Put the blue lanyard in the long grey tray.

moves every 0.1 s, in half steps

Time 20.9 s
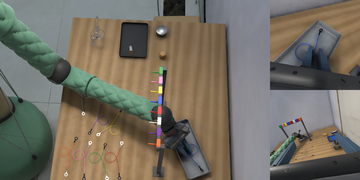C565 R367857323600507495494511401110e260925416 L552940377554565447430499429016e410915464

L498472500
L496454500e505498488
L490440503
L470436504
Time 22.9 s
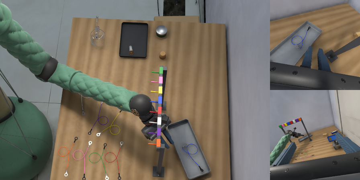C565 R367857323600507495494511401110e261925416 L531920380554565447430499429016e396920469

done
